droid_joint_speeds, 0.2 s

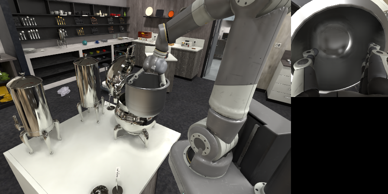R joints 66 -7 -13 121 -6 68 -76, 186 -396 452, 23 -11 -97, 86 -45 26, 152, tips 0 -80 178, 30 94 178, 0 98 176, -30 91 180. Torso joints 968. Camera 364 329 792, -20 -86 -47, -98 20 5

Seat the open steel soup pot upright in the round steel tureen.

[0.09, 0.56, -0.27, -0.58, 0.18, 0.14, -0.54, 0.00, 0.000, 0.005, -0.001, 0.000, 0.000, 0.000, 0.000, 0.000, 0.000, 0.000, 0.000, 0.000, 0.000]
